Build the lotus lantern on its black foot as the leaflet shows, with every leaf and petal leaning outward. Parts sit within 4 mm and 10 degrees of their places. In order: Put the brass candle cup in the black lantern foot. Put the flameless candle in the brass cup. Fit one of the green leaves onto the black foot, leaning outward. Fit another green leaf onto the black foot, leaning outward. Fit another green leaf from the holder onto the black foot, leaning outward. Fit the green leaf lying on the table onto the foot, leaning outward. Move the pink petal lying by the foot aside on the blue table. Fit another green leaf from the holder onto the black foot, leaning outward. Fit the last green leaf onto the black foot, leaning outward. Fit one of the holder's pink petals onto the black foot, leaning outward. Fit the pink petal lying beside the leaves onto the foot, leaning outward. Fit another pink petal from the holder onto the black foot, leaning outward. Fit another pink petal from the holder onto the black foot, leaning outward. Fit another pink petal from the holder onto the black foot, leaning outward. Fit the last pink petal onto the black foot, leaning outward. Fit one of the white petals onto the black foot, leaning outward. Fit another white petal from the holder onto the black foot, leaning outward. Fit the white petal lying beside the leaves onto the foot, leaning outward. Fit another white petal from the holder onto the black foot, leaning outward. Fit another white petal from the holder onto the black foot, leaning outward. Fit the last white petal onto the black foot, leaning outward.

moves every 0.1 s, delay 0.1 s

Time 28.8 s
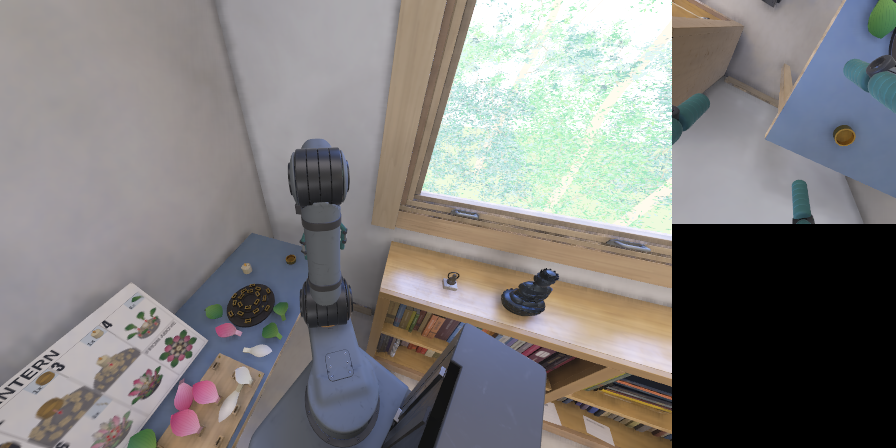C541 R489641386500600500438500422128e494545332 E449541

E501501
E515507
E543519
E577533
E607546
E624554
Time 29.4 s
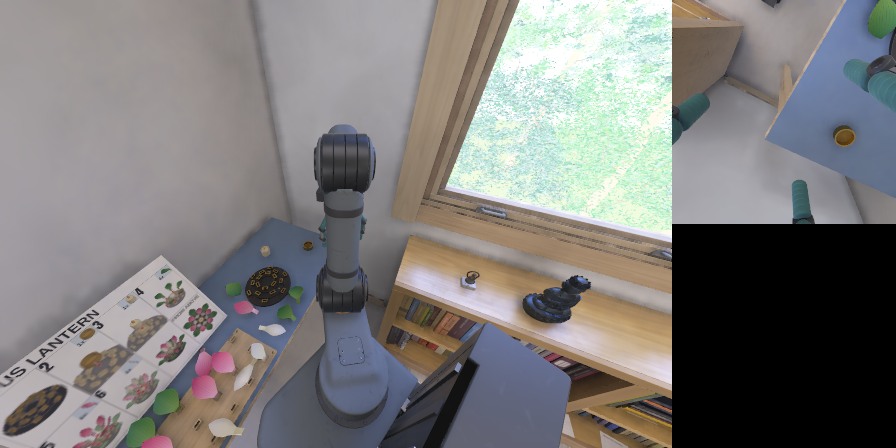C544 R512640387500600500427500432128e510543332 E457544

E625555
E609548
E578534
hold
hold
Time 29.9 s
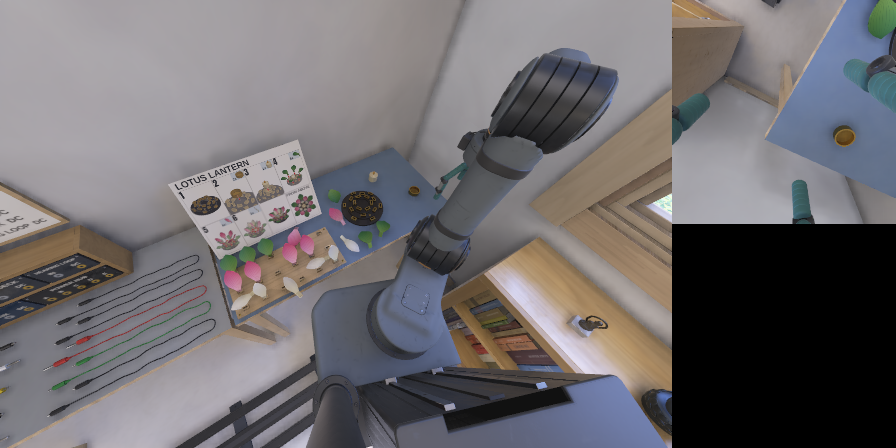C560 R600635357500600500401500486128e568538314 E492559

hold
hold
hold
hold
hold
R499499511500500500497
